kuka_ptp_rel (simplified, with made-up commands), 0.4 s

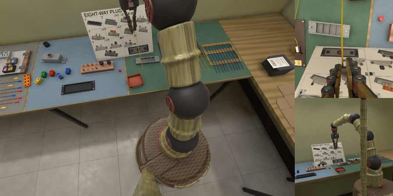R joints 7 20 17 68 -3 75 5, 685 -95 220, 0 -5 -100, 21 98 -5, 9. Torso joints 29. Base. Camera 31 161 736, 37 -20 -91, -47 -88 0

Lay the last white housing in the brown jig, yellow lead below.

PTP_REL {A1 0.00, A2 0.10, A3 -0.02, A4 -0.08, A5 0.00, A6 0.04, A7 0.00}
GRIP(6.8)
SET_base({forward -51.8, left -93.3, turn_left 0.02})
